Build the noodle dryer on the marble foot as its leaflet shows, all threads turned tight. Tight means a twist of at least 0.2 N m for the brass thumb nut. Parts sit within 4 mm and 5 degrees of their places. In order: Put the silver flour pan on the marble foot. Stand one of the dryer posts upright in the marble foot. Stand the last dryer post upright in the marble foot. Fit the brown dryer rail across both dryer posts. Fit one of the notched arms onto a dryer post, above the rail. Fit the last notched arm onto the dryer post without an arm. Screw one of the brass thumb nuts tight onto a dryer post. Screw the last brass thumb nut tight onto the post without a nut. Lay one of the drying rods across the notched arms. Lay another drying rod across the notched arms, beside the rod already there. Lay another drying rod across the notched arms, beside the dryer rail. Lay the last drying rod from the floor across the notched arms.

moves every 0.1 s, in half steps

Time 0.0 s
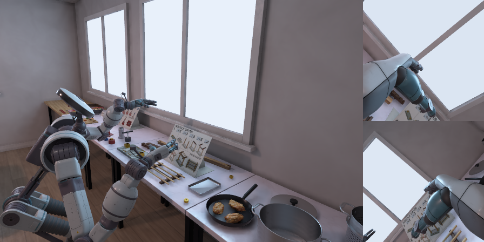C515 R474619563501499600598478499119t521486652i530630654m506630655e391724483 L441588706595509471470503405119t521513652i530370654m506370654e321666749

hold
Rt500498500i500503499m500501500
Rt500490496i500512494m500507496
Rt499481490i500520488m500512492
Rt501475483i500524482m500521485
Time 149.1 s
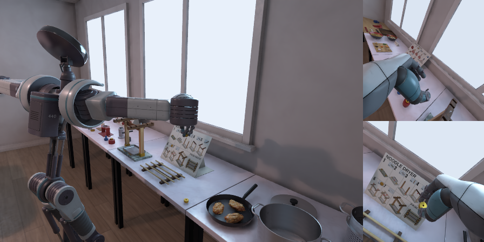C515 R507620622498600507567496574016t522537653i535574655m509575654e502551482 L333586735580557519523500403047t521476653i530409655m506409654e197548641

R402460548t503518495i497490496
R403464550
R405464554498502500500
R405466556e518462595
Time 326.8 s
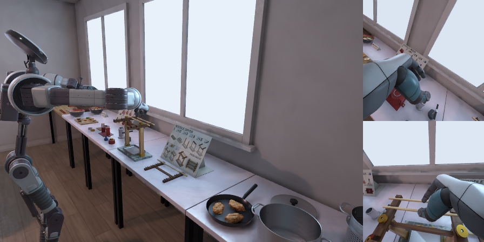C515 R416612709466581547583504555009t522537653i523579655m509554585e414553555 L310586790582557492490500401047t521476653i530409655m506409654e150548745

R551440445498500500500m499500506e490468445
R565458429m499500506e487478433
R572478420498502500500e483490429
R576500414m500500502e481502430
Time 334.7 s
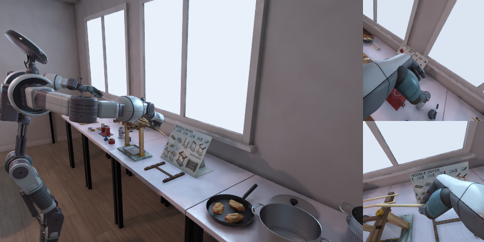C515 R449614645465574557591514538000t521545653i525569655m508555579e392556501 L310586790582557492490500401047t521476653i530409655m506409654e150548745

R408466568500500500500e512486517
R409474572500498498500e519490528
R409480576t504517494e524494534
R412486579500496498500e529496543
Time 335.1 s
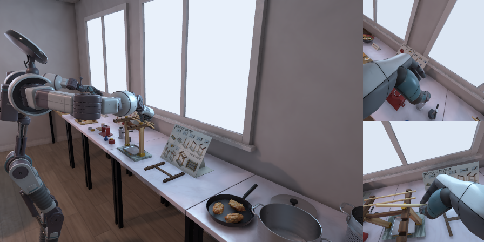C515 R431608659465575557591513539000t521545653i525569655m508555579e395554506 L310586790582557492490500400047t521476653i530409655m506409654e150548745

R412488581500496498500e534496557
R414498583500494496500e537498565
R416504585497494494500e540502574
R418504587499492492500e539502582
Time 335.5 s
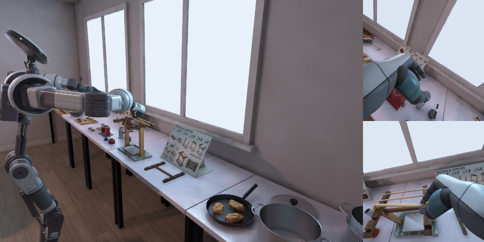C515 R413607676466576555590510542000t521545653i525569655m508555579e403553519 L310586790582557492490500400047t521476653i530409655m506409654e150548745

R420518587497490492500e538506595
R430526582497490490500e533512591
R443532572497490490500e529514584
R459540554499490492500t505516495e519518568
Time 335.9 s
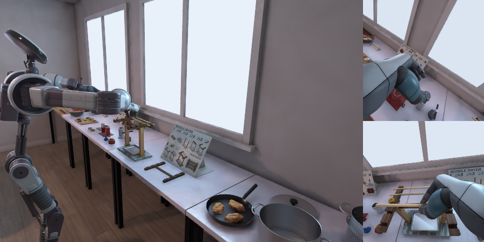C515 R399612693467579551588505548000t522545653i525569655m508555579e410555537 L310586790582557492490500400047t521476653i530409655m506409654e150548745

R473536535499492494500
R488524517
R494520505
R500510500
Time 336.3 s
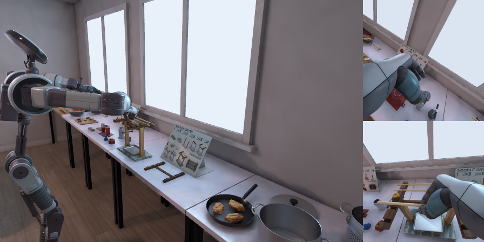C515 R395618697468580550586503551000t523545653i525569655m508555579e412558544 L310586790582557492490500400047t521476653i530409655m506409654e150548745

R500504498
R500502500
hold
R500500500500500498500
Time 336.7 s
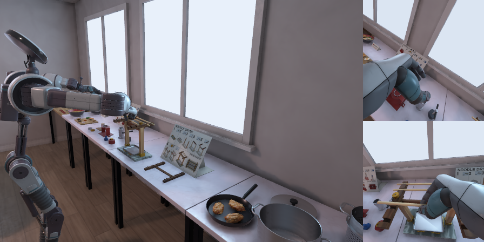C515 R395619697468580550586503551000t523545653i525569655m508555579e412559544 L310586790582557492490500400047t521476653i530409655m506409654e150548745

hold
hold
hold
hold
R502504498498498500500
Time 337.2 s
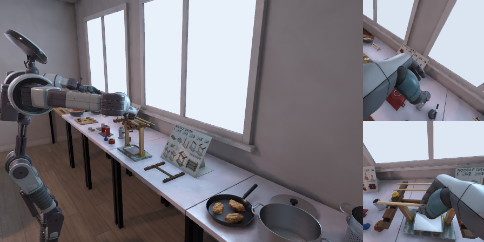C515 R395619697468581550586503551000t523545653i525569655m508555579e412559544 L310586790582557492490500400047t521476653i530409655m506409654e150548745

R502510498498498498500
R502516498498498498500
R500518498
R500516500
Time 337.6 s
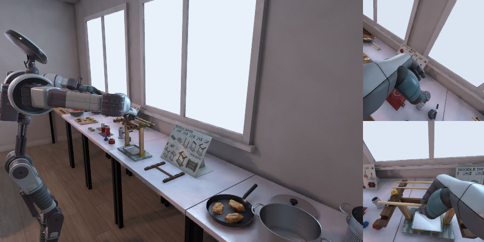C515 R396621697468582548585503552000t523545653i525569655m508555579e412559544 L310586790582557492490500400047t521476653i530409655m506409654e150548745

R500516500
R500516500
R500512500
R500508500
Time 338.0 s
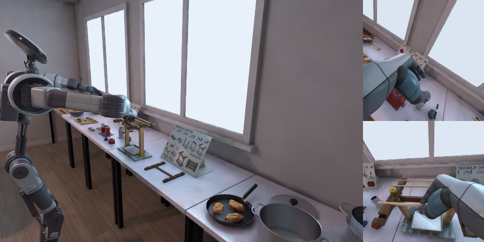C515 R396624697468582548585503552000t523545653i525569655m508555579e412561544 L310586790582557492490500400047t521476653i530409655m506409654e150548745

R500504500
hold
hold
hold
hold
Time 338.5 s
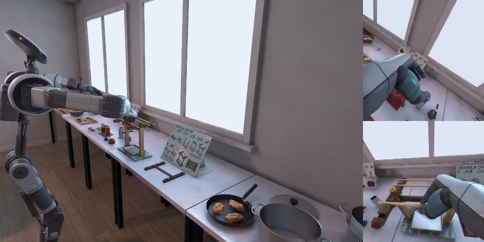C515 R396625697468582548586503552000t523545653i525569655m508555579e411562544 L310586790582557492490500400047t521476653i530409655m506409654e150548745

hold
Rt502509497i501492497
R500498500t500501500i500499500
Rt500499500i500501500
R500496500
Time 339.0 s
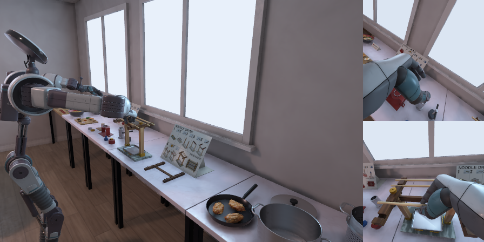C515 R396625697468582548586503552000t522543653i525571655m508555579e411561544 L310586790582557492490500400047t521476653i530409655m506409654e150548745

Rt500499500i500501500
R500496500
R500486498t500495500i499505500m500500501
R502470496500498500500t500492500i498509499m500500502e499478492
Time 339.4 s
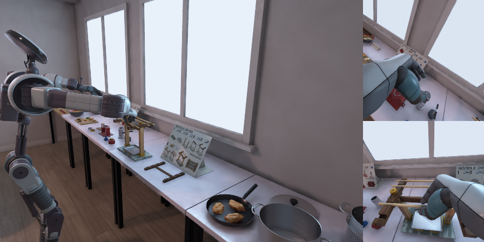C515 R396623697468582548585503552003t522541653i525574655m508555579e411561544 L310586790582557492490500400047t521476653i530409655m506409654e150548745

R508456483t500494500i499507500m500499509e496468478
R515448468500498500500t500498500i499504500m500499506e492468457
R523448445502496500500m500497506e481472434
R533448428502494502500m500498505e473472410
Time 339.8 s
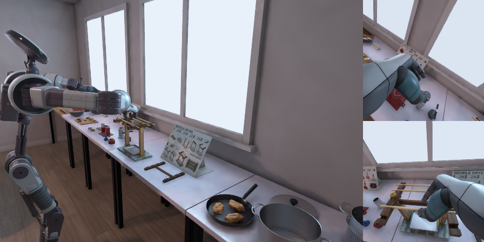C515 R399612689467581548584502554009t522537653i523579655m509553587e410555536 L310586791582557492490500401047t521476653i530409655m506409654e150548745

R539452412502492502500e461476397
R543458405502492502500t499500500e455484394
R544456403504492502500m500501502e449488395
R545460405504492502500e446494401
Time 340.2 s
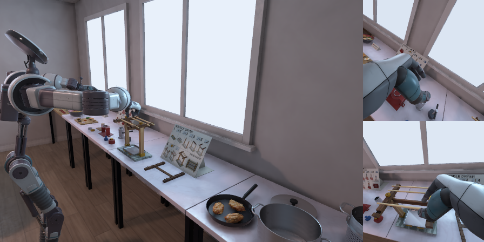C515 R407604672464580548582502558009t521537653i523579655m509552590e401551515 L310586790582557492490500401047t521476653i530409655m506409654e150548745

R545460405504490502500m500501502
R545456405502490502500m500501502
R544462401502492502500m500501502
R546458403502492502500m500501501
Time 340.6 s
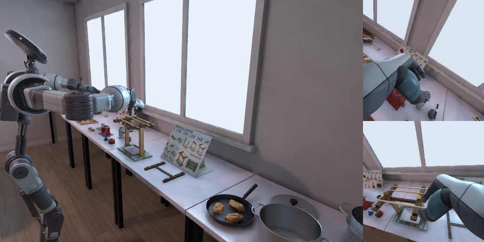C515 R417595650461578548578501563009t521537653i523579655m509554593e389552497 L310586790582557492490500401047t521476653i530409655m506409654e150548745

R544458403502492502500
R543460407502492502500
R538466418502492502500
R533470430502492502500
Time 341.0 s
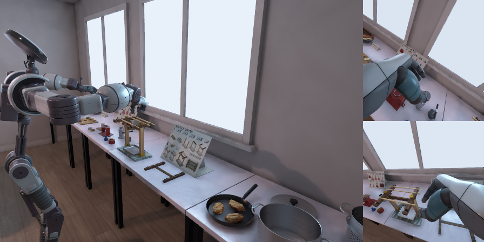C515 R424587632457577547574500567010t521537653i523579655m509554593e378553486 L310586790582557492490500401047t521476653i530409655m506409654e150548745

R525478451
R515486470
R507494485500498500500
R502498496
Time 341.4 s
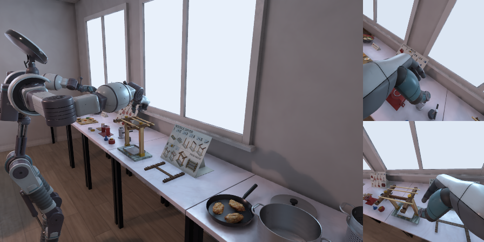C515 R427584626456576547573500568010t521537653i523579655m509554593e375554482 L310586790582557492490500400047t521476653i530409655m506409654e150548745

hold
hold
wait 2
B498498500
B494494500
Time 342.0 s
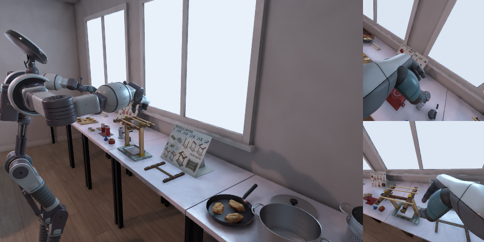C515 R427585626456577547573500568010t521537653i523579655m509554593e375554482 L310586790582557492490500400047t521476653i530409655m506409654e150548745

B490490500
B486485500
B482481500
B478477500
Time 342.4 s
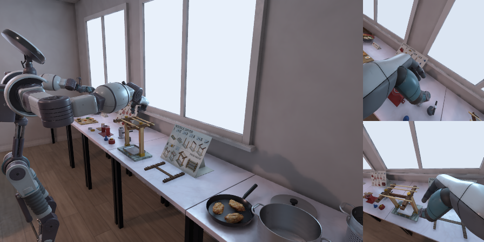C515 R427584618456577547573500568010t521537653i523579655m509554593e375554475 L309586783582557492490500401047t521476653i530409655m506409654e150548737

B474474500
B471471500
B468468500
B466465500
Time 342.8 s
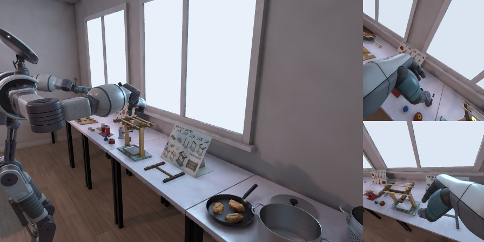C515 R425585602456577547573500568010t521537653i523579655m509554593e373554459 L308586767582557492490500401047t521476653i530409655m506409654e148548721

B464463500
B463461500
B462460500
B461459500
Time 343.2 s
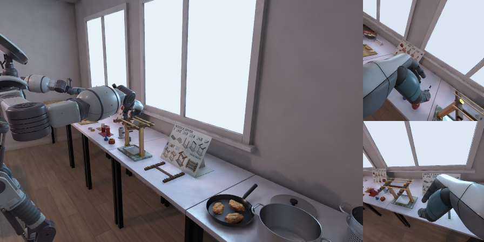C515 R423585580456577547573500568010t521537653i523579655m509554593e371554437 L306586745582557492490500401047t521476653i530409655m506409654e146548699

B460459500
B460460500
B461461500
B463462500
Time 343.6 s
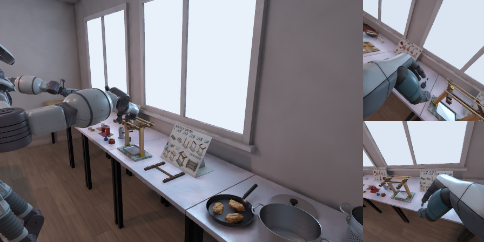C515 R421584557456577547573500568010t521537653i523579655m509554593e369554414 L304586721582557492490500401047t521476653i530409655m506409654e144548676

B465463500
B467465500
B469468500
B472471500
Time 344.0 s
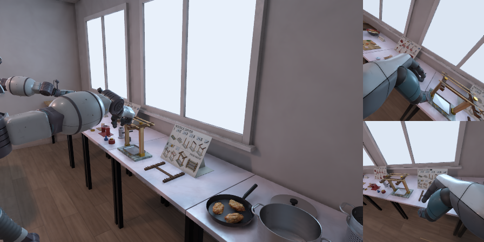C515 R420585537456577547573500568010t521537653i523579655m509554593e367554394 L302586701582557492490500400047t521476653i530409655m506409654e143548656

B475475500
B478478500
B482482500
B487486500
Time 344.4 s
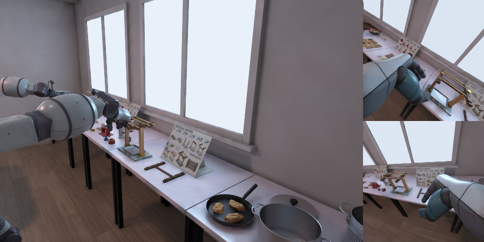C515 R418584524456577547573500568010t521537653i523579655m509554593e366554381 L301586688582557492490500400047t521476653i530409655m506409654e141548643

B491490500
B495495499
hold
hold
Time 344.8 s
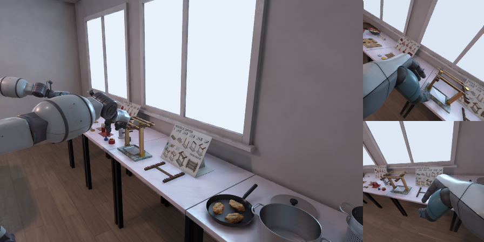C515 R418585520456576547573500568010t521537653i523579655m509554593e365554377 L301586684582557492490500401047t521476653i530409655m506409654e141548640

hold
hold
hold
hold
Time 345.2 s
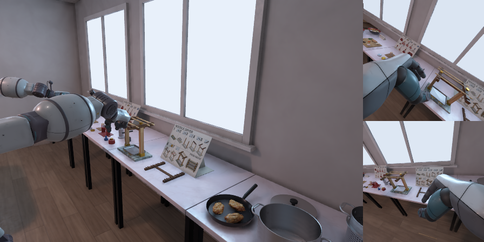C515 R418585520456577547573500568010t521537653i523579655m509554593e365554377 L301586685582557492490500401047t521476653i530409655m506409654e141548640

R500502500 L500502500
R500510502e502506502 L500512502e502502502
R500520502498500502500e502512502 L500522502498500502500e504504502
R502530502e502520502 L502530500e504506502
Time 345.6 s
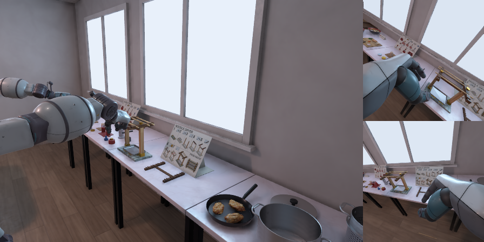C515 R418587520456577547573501568010t521537653i523579655m509554593e366555377 L301588685581558491490499401047t521476653i530409655m506409654e142549640

R502534500e502526502 L502532500e504510500
R500540500e502534500 L502538500e504514500
R500542500500500500500e500538500 L500540500e504518498
R500542500e500538500 L498544500500500500500e504520498
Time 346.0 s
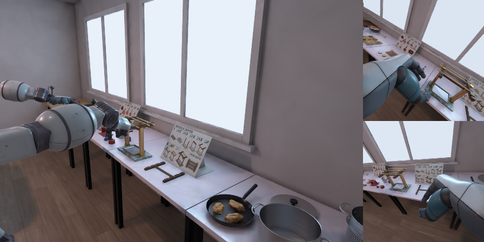C515 R418595520455577546573502568010t521537653i523579655m509554593e366561377 L301597685581558491490499401047t521476653i530409655m506409654e143551640

R498550500e500536500 L500550500e504522500
R500544500e498534500 L500544502e504522498
R500544500e498536500 L500544500e504526498
R500542500e500538500 L500540498e502528496
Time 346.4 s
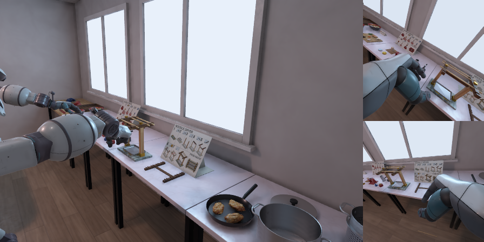C515 R418605520455577546573502568010t521537653i523579655m509554593e366569377 L301607685581559491490499401047t521476653i530409655m506409654e144556640

R500536500e498536500 L500538500e502528496
R500538498e498538500 L500538500e502530496
R498544500e498540500 L500544500e502532496
R498544500e498540500 L500544500e502534496
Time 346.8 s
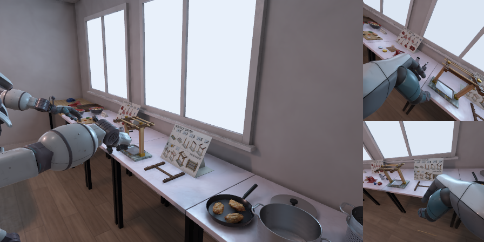C515 R418613520455577546573501568010t521537653i523579655m509554593e366576377 L301615685581558491490499401047t521476653i530409655m506409654e144562640

R500546500e498540500 L500544500e502536496
R500544500e498538500 L500542500e502536496
R500544500e498538500 L500544500e502536498
R500546500e498536500 L500546500500500498500e502538498
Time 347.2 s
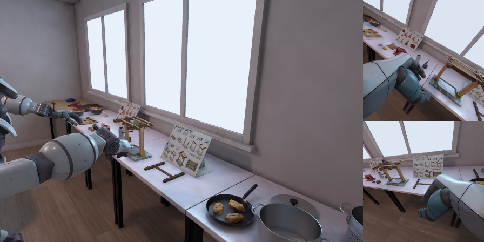C515 R418623520455577546573501568010t521537653i523579655m509554593e365584377 L301624685581558491490499401047t521476653i530409655m506409654e145570639

R500548500e498536500 L500548500e502538498
R500550500e498536500 L500548500e502540498
R500544500e498536500 L500544500e502538498
R500544500e498534500 L500544500e502538498
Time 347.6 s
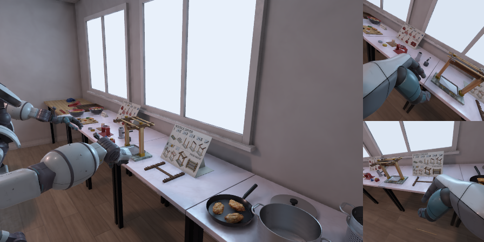C515 R418633520455576546573501568010t521537653i523579655m509554593e365592378 L301634685581558491490499401047t521476653i530409655m506409654e145578639

R500546500e498534500 L500546500e502540500
R500546500e498532500 L500546500e502540500
R500542502e498532500 L500544500e502538500
R500542500e498532500 L500542500e502536500
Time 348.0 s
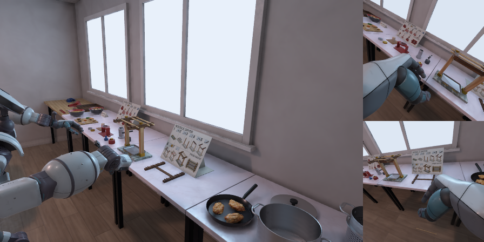C515 R418642520455576547573501568010t521537653i523579655m509554593e365598378 L301643685581558491490499401047t521476653i530409655m506409654e146586638

R500542500e498530500 L500540500502500500500e502534500
R500542500e498528500 L500542500e502534500
R500540500e498528502 L500542500e502534500
R502540500e498528502 L500540502e502534500
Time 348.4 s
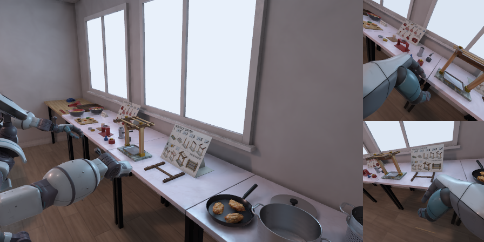C515 R418650520455576547573501568010t521537653i523579655m509554593e364604378 L301652685581558491490499401047t521476653i530409655m506409654e146593638

R502540502500500498500e498528502 L500538500e502534498
R500544502e498530502 L500542500e502536498
R498546500e498532502 L500546500e504540500
R500544500e498530502 L502546500e504540500
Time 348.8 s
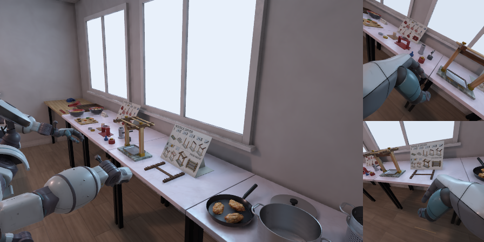C515 R418659520456577546573501568010t521537653i523579655m509554593e364610379 L301660685581558492490500401047t521476653i530409655m506409654e146600638

R500546500e498530502 L502546500e504540500
R500546500e498532504 L500546500e504538498
R500544500e498532502 L500544500e502538496
R500542500e498532504 L500542500e502540496
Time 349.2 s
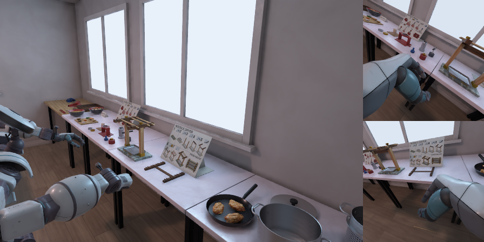C515 R418668520456577546573501568010t521537653i523579655m509554593e364617379 L301669685581558491490499401047t521476653i530409655m506409654e147608638

R500542500e496532504 L500540500e502538496
R500544500e496532504 L500544500e502540496
R500544500e496532504 L500544500e502540496
R500542500e496532504 L500544500e501540494
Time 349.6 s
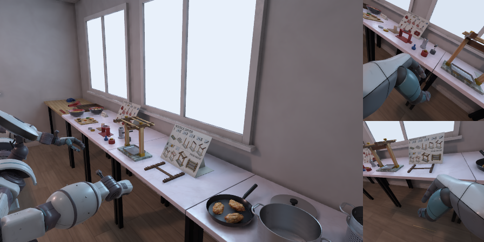C515 R418677520456577546573501568010t521537653i523579655m509554593e363623380 L301678685581558491490499401047t521476653i530409655m506409654e147616637

R500536500e494534505 L500538500e501538492
R500532500e494534503 L500532500e501534488
R500524500502500500500e494528503 L500524500e501528490
R500518500e496518502 L498516500500500498500e499520492
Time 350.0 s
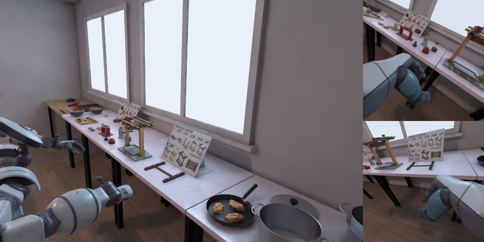C515 R418683520456577547573500568010t521537653i523579655m509554593e362630381 L301685685581558491490500401047t521476653i530409655m506409654e148623635

R500510500 L498510498e498516496
R498506498
hold
R500502500
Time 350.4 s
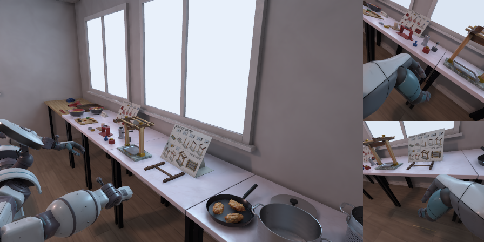C515 R418684520456576547573500568010t521537653i523579655m509554593e361630381 L301686685582557491490500401047t521476653i530409655m506409654e147625634

hold
hold
hold
Rt500495501i499507501
